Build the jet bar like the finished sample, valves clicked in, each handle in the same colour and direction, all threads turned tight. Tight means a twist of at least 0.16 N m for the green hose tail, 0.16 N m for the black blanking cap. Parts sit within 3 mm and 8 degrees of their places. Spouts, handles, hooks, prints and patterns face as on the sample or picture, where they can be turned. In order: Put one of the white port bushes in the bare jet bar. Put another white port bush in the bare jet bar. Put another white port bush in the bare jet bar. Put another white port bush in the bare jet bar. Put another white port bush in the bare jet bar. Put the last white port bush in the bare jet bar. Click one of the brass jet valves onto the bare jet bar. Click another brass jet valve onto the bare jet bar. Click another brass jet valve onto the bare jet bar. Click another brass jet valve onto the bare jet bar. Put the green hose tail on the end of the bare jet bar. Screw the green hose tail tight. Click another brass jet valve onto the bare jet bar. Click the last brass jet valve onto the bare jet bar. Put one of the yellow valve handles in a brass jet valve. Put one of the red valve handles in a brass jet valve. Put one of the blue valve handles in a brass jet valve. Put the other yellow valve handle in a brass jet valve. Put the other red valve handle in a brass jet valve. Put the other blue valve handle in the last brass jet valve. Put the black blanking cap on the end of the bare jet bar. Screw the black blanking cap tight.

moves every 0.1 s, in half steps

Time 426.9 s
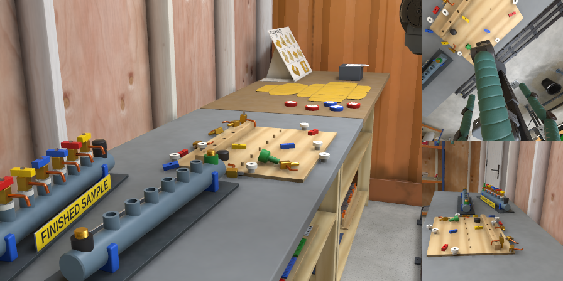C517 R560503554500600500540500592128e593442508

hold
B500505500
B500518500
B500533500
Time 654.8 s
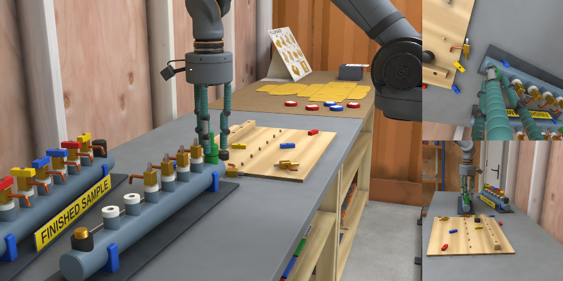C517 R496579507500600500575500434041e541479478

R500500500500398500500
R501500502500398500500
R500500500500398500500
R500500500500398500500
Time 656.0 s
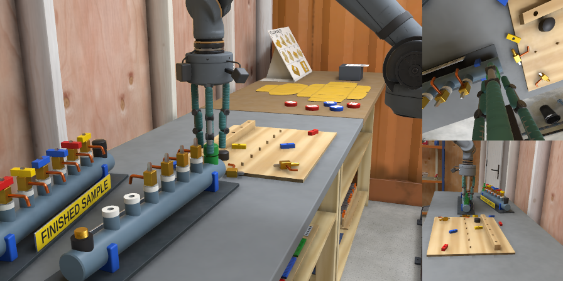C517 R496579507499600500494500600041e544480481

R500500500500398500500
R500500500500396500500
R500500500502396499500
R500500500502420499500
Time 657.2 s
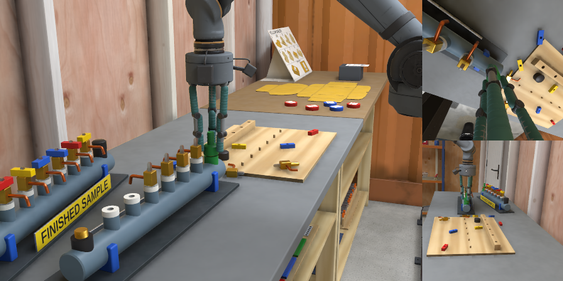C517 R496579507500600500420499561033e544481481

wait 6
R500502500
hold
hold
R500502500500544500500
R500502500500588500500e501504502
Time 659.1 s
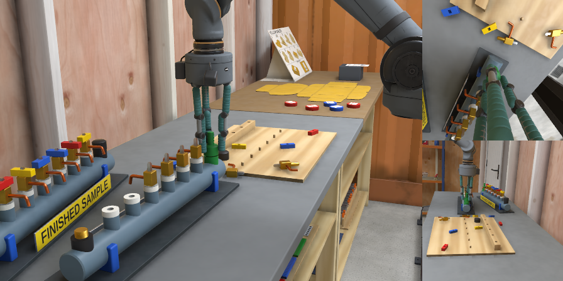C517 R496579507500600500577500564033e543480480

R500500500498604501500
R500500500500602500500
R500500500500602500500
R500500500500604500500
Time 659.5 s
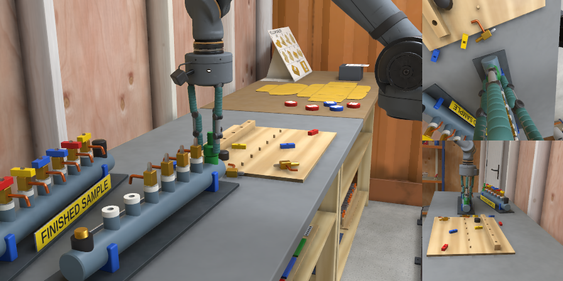C517 R496579507500600500600500491033e542479479

R500500500500604500500
R500500500500602500500
R500500500500602500500
R500500500501604502500
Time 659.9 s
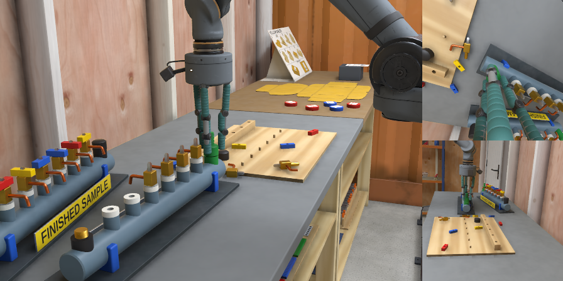C517 R496579507500600500564500423033e540479478

R500500500500604500500e502498499
R500500500498602501500
R500500500499602503500
R500498500500602500500
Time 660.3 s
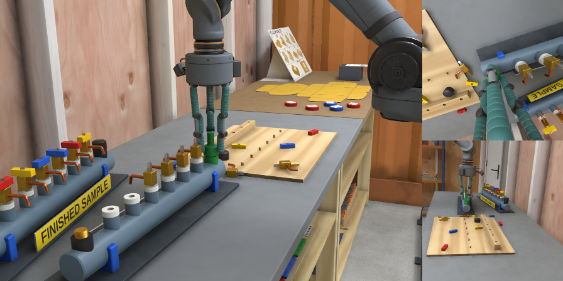C517 R496579507500600500491500400033e540478477

R500498500500604500500
R500498500500596500500
R500498500500558500500
R500498500500520500500
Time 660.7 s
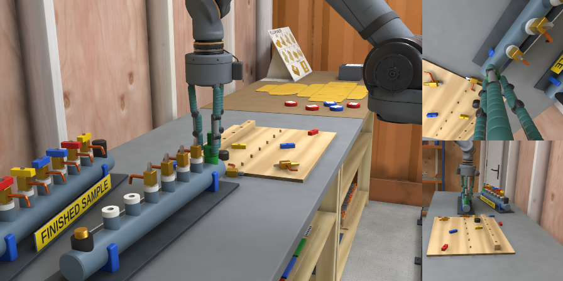C517 R496579507500600501440500420033e539478476

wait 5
R500496500
hold
hold
R500496500500500500510
R500496500500500500508
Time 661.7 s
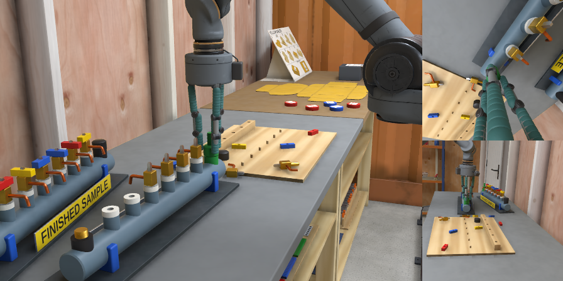C517 R496579507500600500439500421035e539478476

hold
hold
R500502500500476500500
R502502499500436500500
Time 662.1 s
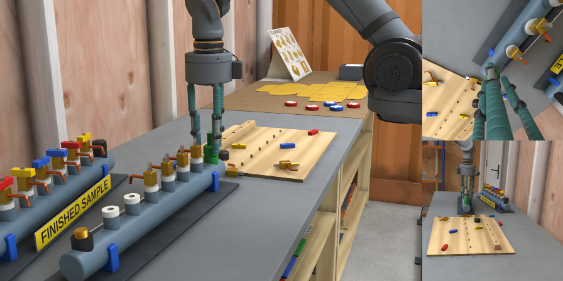C517 R496579507500600501445500416041e539478476

R502500499500408500500
R500500500500398500500
R500500500500396500500
R500500500500396500500
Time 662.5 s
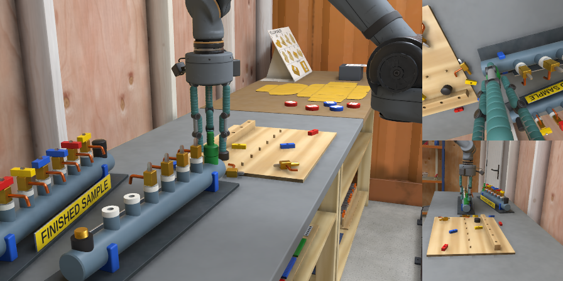C517 R496579507500600500516500401041e540478477

R500500500500398500500
R500500500500398500500
R500500500500398500500
R500500500500398500500
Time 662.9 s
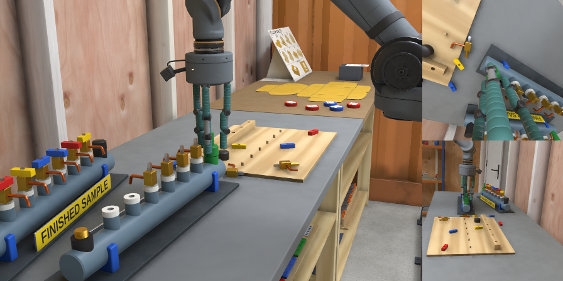C517 R496579507500600500581500441041e541479478

R500500500500396500500
R500500500500396500500
R500500500500398500500
R500500500500398500500
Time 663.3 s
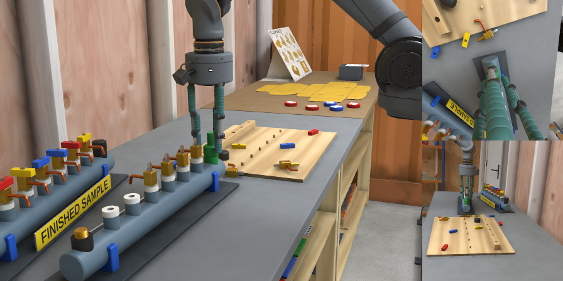C517 R496579507500600501599500516041e542479479

R500500500500398500500
R500500500500398500500
R500500500500398500500
R500500500500396500500e509508508
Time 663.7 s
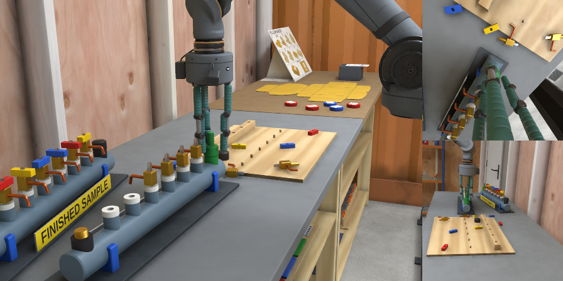C517 R496579507500600501559500581041e543479480

R500500500500396500500
R500500500500398500500
R499500498500398500500
R499500498500398500500
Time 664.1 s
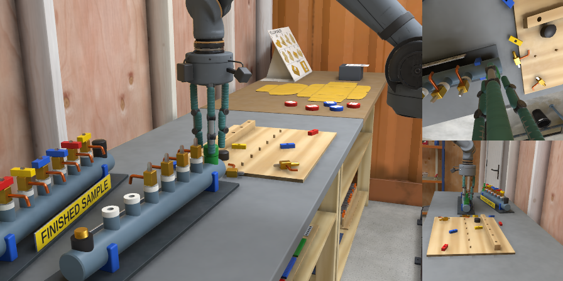C517 R496579507499600500484500599041e544481481

R500500500500398500500
R501500502500398500500
R500500500500420500500
R500500500502462499500
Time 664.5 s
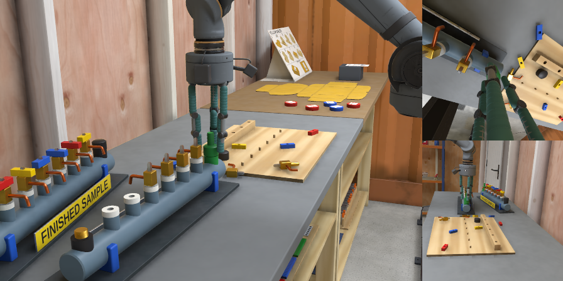C517 R496579507499600500423500564041e545481482

hold
R500500500500500500500
R500500500500500500487
hold
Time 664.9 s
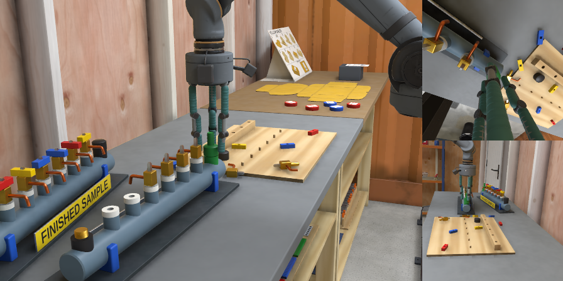C517 R496579507500600500421499561040e545481482

hold
hold
R500500500
hold
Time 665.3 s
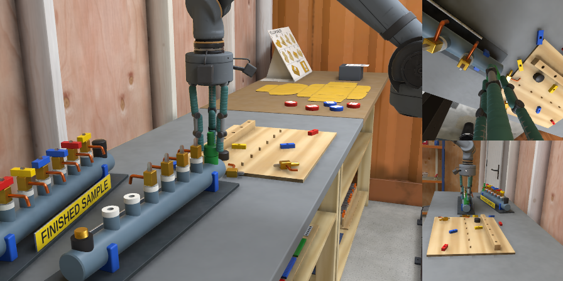C517 R496579507500600501421499561033e545481482

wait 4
R500502500
hold
hold
R500502500498544501500
R500502500498588501500
R500502500498602501500
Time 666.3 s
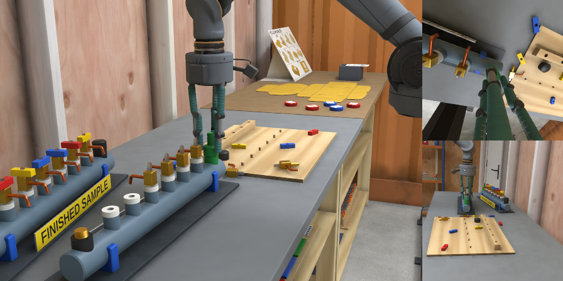C517 R496579507500600501444499583033e544481481

R500502500498602501500
R500502500498604501500
R500502500498604501500
R500502500498602501500
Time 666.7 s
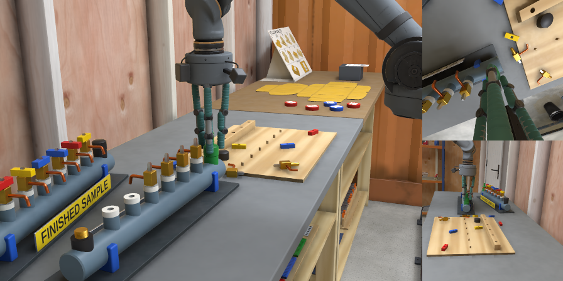C517 R496579507500600501519499598033e543480480

R500502500498602501500e501500504
R500502500498604501500
R500502500499604503500
R500502500499602503500
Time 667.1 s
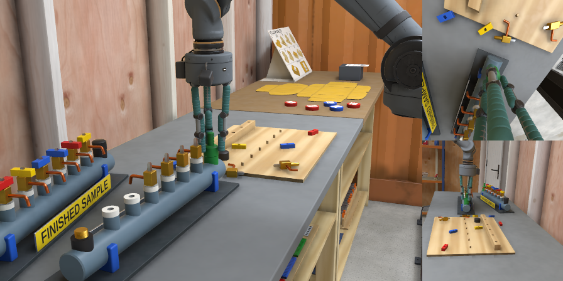C517 R496579507500600501583500556033e543480480

R500500500498602501500
R500500500498604501500
R500500500500604500500
R500500500500602500500
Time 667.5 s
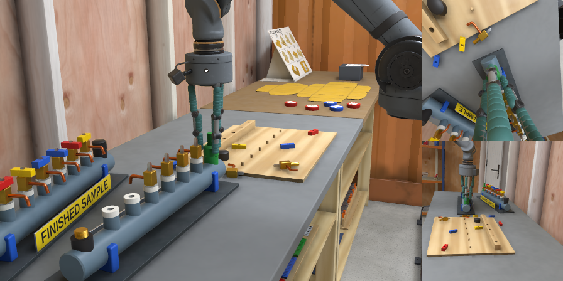C517 R496579507500600500598500481033e541479479

R500500500500602500500
R500500500500602500500
R500500500501604502500
R500500500500604500500
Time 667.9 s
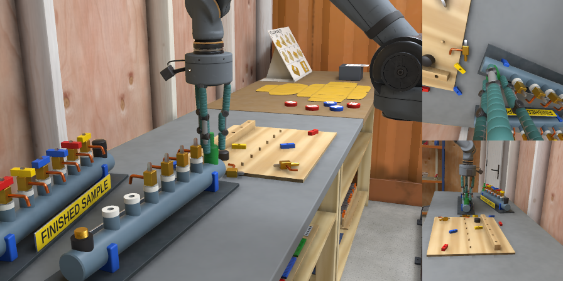C517 R496579507500600500556500417033e540478478

R500500500498602501500
R500500500500602500500
R500500500500604500500e499500498
R500500500500604500500
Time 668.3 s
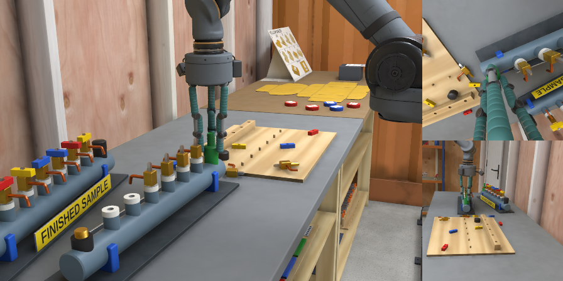C517 R496579507500600500481500402033e539478477

R500500500500596500500
R500500500500560500500
hold
hold
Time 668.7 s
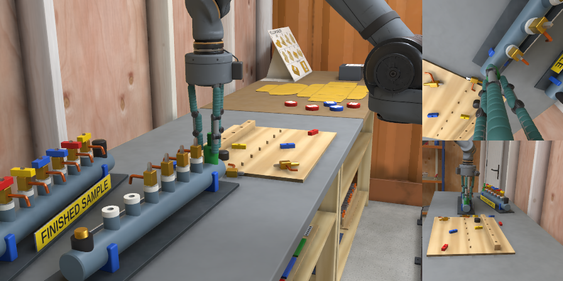C517 R496579507500600500440500420033e539478476

R500500500500502500490
hold
hold
hold
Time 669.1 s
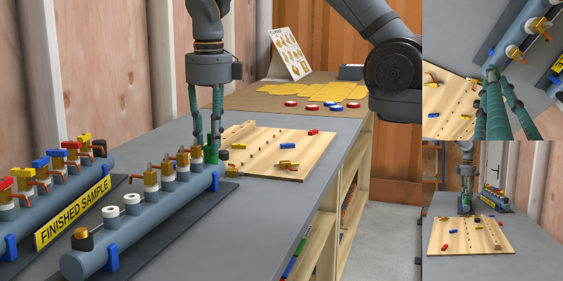C517 R496579507500600500439500421032e539478476

hold
R500500500500510500500
R500500500500516500500
R500500500500514500500
